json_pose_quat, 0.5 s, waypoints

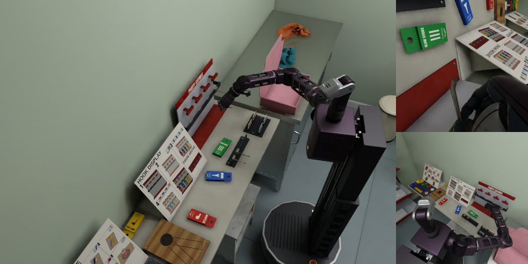R 590 -293 195, 60 -34 -73, 24 94 -24, 0, tips 15 32 90, 16 45 92, 6 37 56, -8 35 50, -18 34 46. Base. Camera 328 1053 1527, 20 -63 -75, -97 -22 -6
{"arm": {"position": [0.590, -0.293, 0.195], "rotation": [0.335, 0.074, 0.926, -0.158], "gripper": 0.000, "thumb": [0.015, 0.032, 0.090], "index": [0.016, 0.045, 0.092], "middle": [0.006, 0.037, 0.056], "ring": [-0.008, 0.035, 0.050], "little": [-0.018, 0.034, 0.046]}, "base": [0.000, 0.000, 0.000]}

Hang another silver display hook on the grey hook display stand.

{"arm": {"position": [0.648, -0.321, 0.207], "rotation": [0.336, 0.075, 0.925, -0.160], "thumb": [0.015, 0.036, 0.089], "index": [0.017, 0.042, 0.089], "middle": [0.006, 0.037, 0.055], "ring": [-0.009, 0.035, 0.049], "little": [-0.018, 0.035, 0.045]}}
